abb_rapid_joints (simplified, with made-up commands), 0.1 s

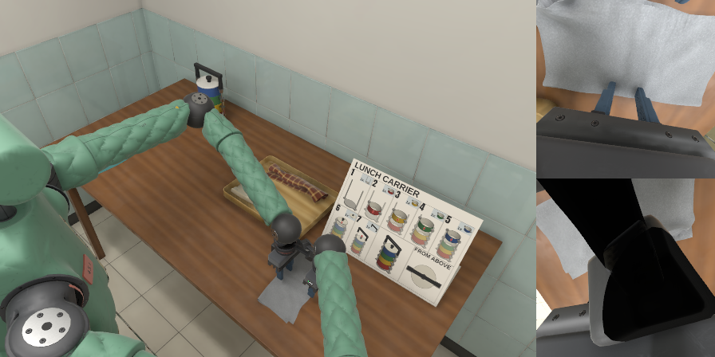R joints 79 47 -94 108 85 -77 -50, 721 -167 820, -5 12 -99, 93 37 0, 36. L joints 88 23 -107 106 83 -73 16, 675 -55 794, 0 0 -100, -93 -37 0, 36. Torso joints 638. Base. Camera 275 -745 1931, 33 66 -68, 89 -45 -1
T_ROB_R: MoveAbsJ [79.5,46.7,-93.5,108.3,84.6,-77.0,-50.3], v10, fine, tool0;
T_ROB_R: g_MoveTo 36.1;
T_ROB_L: MoveAbsJ [88.0,22.6,-107.4,105.7,82.6,-72.8,16.3], v10, fine, tool0;
T_ROB_L: g_MoveTo 35.6;
Set_torso [638.1];
Set_base [0.0,0.0,0.0];

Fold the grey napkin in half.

T_ROB_L: MoveAbsJ [87.9,22.8,-107.5,105.7,82.6,-72.8,16.2], v20, fine, tool0;
